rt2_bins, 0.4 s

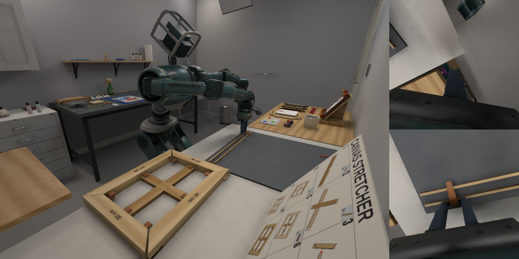R 455 86 29, 0 0 -100, -16 -99 0, 30. L 378 280 82, 0 -1 -100, -63 78 0, 0. Base. Camera 651 -960 422, -42 84 -35, 89 45 0

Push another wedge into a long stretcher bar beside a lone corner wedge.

0 128 128 128 129 127 128 255 128 128 128 128 128 128 255 128 128 128
